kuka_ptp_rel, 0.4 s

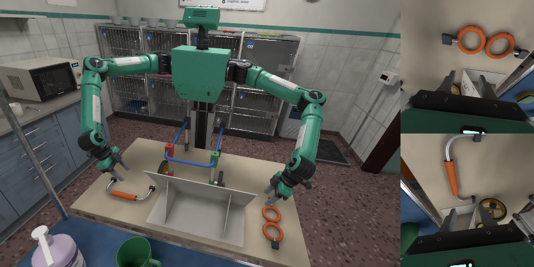R joints 95 31 -132 69 -35 55 95, 666 -204 142, -17 44 -88, -98 -13 12, 54. L joints 72 63 -95 76 -69 63 93, 600 449 113, 0 -38 -92, 100 -2 1, 57. Torso joints 758. Base. Camera 1204 250 761, -84 -17 -52, -23 97 5

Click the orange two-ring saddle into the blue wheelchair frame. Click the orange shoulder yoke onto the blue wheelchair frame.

R: PTP_REL {A1 0.31, A2 -3.65, A3 -1.81, A4 0.45, A5 -17.32, A6 -4.79, A7 16.41}
L: PTP_REL {A1 3.11, A2 -6.16, A3 -5.33, A4 -6.39, A5 -14.24, A6 0.57, A7 6.95}
SET_torso({t1 2.0})
